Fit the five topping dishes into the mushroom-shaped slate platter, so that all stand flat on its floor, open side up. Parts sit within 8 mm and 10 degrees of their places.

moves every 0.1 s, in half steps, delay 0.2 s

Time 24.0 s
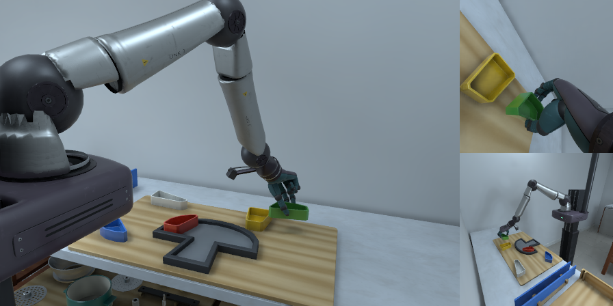C515 R539602480543590491534494594048t515513625i523575625m506578625r490541558l478541553e488479419

R356498483e449472530
R356498483e446476533
R356500483e443482535
R357500485e443486537
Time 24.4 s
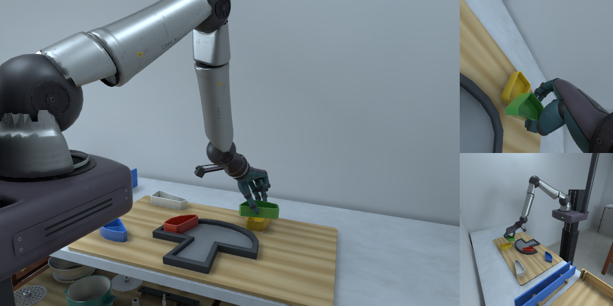C515 R514601478543590491533493594048t515513625i524575625m506578625r490542556l478542551e478472424

R371502487
R390506487
R422512490
R451514491
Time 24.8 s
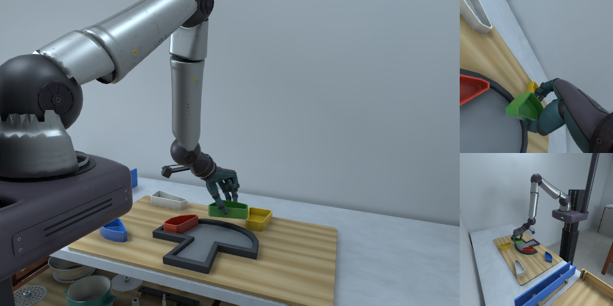C515 R494601476543590491533493594048t515513625i524575625m506578625r490542556l478542551e472470428

R477514494
hold
R497504497
hold
